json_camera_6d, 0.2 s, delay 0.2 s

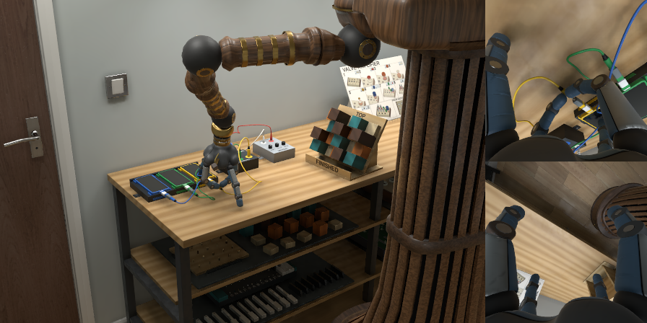R 889 -286 2313, 1 92 39, -93 16 -34, 195, tips 0 -110 179, 109 0 179, 0 109 179, -109 0 179. L -84 93 2095, -7 87 48, -82 23 -53, 3, tips 0 11 163, 129 0 170, 0 -12 163, -128 0 170. Base. Camera 938, -1 -92 -39
{"right": {"position": [0.889, -0.286, 2.313], "rotation": [0.376, 0.360, -0.854, -0.927, 0.156, -0.342], "gripper": 0.195, "thumb": [0.000, -0.110, 0.179], "index": [0.109, 0.000, 0.179], "middle": [0.000, 0.109, 0.179], "ring": [-0.109, 0.000, 0.179]}, "left": {"position": [-0.084, 0.093, 2.095], "rotation": [0.571, 0.430, -0.699, -0.818, 0.229, -0.527], "gripper": 0.003, "thumb": [0.000, 0.011, 0.163], "index": [0.129, 0.000, 0.170], "middle": [0.000, -0.012, 0.163], "ring": [-0.128, 0.000, 0.170]}, "base": [0.000, 0.000, 0.000]}

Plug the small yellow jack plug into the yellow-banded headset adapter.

{"right": {"position": [0.889, -0.285, 2.313], "rotation": [0.376, 0.359, -0.854, -0.927, 0.156, -0.342], "gripper": 0.195, "thumb": [0.000, -0.110, 0.179], "index": [0.109, 0.000, 0.179], "middle": [0.000, 0.109, 0.179], "ring": [-0.109, 0.000, 0.179]}, "left": {"position": [-0.085, 0.088, 2.093], "rotation": [0.571, 0.431, -0.699, -0.818, 0.229, -0.527], "gripper": 0.000, "thumb": [0.000, 0.008, 0.161], "index": [0.128, 0.000, 0.170], "middle": [0.000, -0.008, 0.160], "ring": [-0.127, 0.000, 0.171]}, "base": [0.000, 0.000, 0.000]}
